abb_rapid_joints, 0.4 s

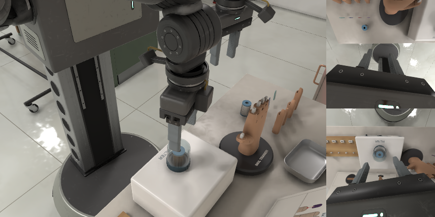R joints 122 10 -116 103 -64 27 159, 499 -88 950, 0 0 -100, -38 92 0, 68. L joints 125 23 -104 129 -70 25 12, 399 145 975, 0 0 -100, -8 -100 0, 46. Torso joints 630. Camera 782 -390 1375, -56 50 -66, 67 74 -1
T_ROB_R: MoveAbsJ [122.5,9.9,-116.2,102.7,-63.6,27.1,159.3], vmax, fine, tool0;
T_ROB_R: g_MoveTo 68.1;
T_ROB_L: MoveAbsJ [124.8,23.0,-104.0,128.8,-69.7,25.0,11.5], vmax, fine, tool0;
T_ROB_L: g_MoveTo 46.4;
Set_torso [629.8];

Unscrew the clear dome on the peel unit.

T_ROB_R: MoveAbsJ [121.6,10.6,-116.2,104.0,-63.1,25.3,159.9], vmax, fine, tool0;
T_ROB_R: g_MoveTo 71.1;
T_ROB_L: MoveAbsJ [124.8,22.9,-104.0,128.8,-69.7,25.1,11.4], vmax, fine, tool0;
T_ROB_L: g_MoveTo 46.0;
